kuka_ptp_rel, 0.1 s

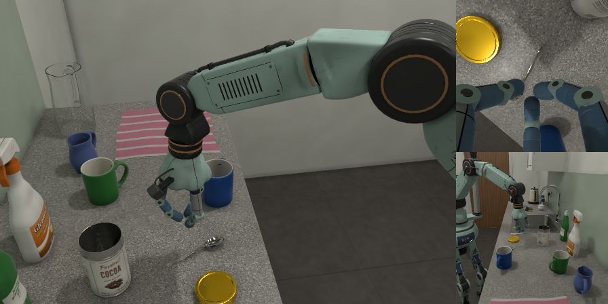R joints -9 35 72 4 64 30, 586 116 122, 2 8 -100, 93 -37 -1, 10, tips 0 -18 144, 9 5 142, -9 5 142. Torso joints 290. Camera 165 543 672, 49 -67 -56, -81 -59 -1

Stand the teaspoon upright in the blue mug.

PTP_REL {A1 -0.97, A2 2.84, A3 -2.79, A4 -1.65, A5 0.65, A6 1.79}
GRIP(28.1)
